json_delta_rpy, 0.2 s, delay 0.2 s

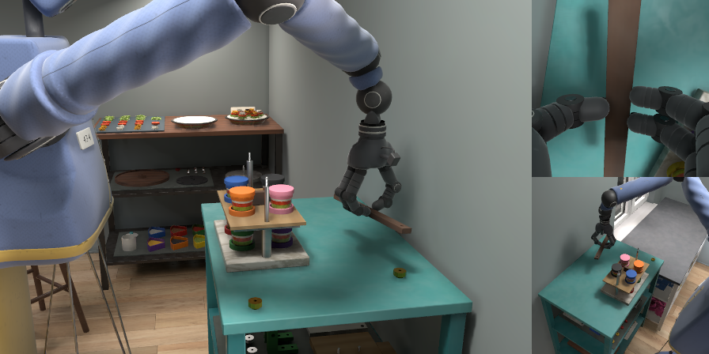R 799 -143 115, 1 0 -100, -94 -34 -1, 19, tips 0 -23 159, 15 18 160, -15 18 160. Base. Camera 454 -1282 530, 9 96 -27, 100 -9 0

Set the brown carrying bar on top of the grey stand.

{"arm": {"position": {"x": -26.4, "y": 9.3, "z": 36.2}, "rotation": {"roll": 0.0, "pitch": 0.0, "yaw": -2.1}, "grip": 0.02}}
